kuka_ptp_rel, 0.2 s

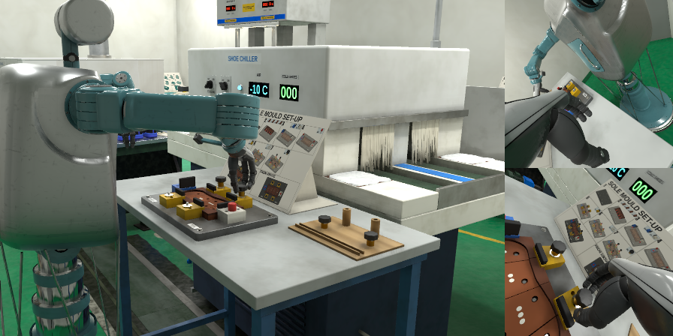R joints 98 53 -101 123 53 -58 57, 479 -161 81, 0 -1 -100, 91 42 -1, 39, tips 15 20 124, 24 74 125, 6 74 126. L joints 88 90 -77 122 127 -80 -71, 315 321 152, 0 0 -100, 18 98 0, 64, tips 15 -7 124, 21 -87 126, 4 -86 125. Torso joints 292. Base. Camera -230 -1279 442, 54 81 -23, 83 -55 1

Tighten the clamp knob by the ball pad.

R: PTP_REL {A1 2.06, A2 1.26, A3 -2.14, A4 -5.70, A5 17.67, A6 10.32, A7 -30.17}
R: GRIP(38.6)
L: GRIP(64.6)
